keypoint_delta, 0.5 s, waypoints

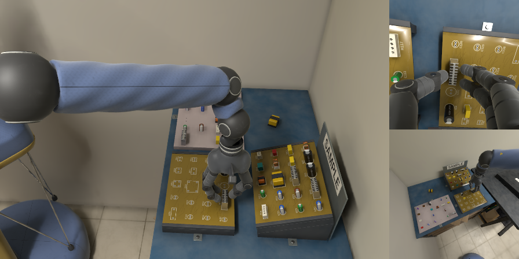R 88 865 693, -2 100 1, -100 -2 3, 21, tips 0 -23 177, 15 21 178, -15 21 179. Base. Camera 928, 0 67 74, 100 0 0

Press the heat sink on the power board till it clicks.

R503487500487502500496499500t500500501i500500500m500499500 B500500500
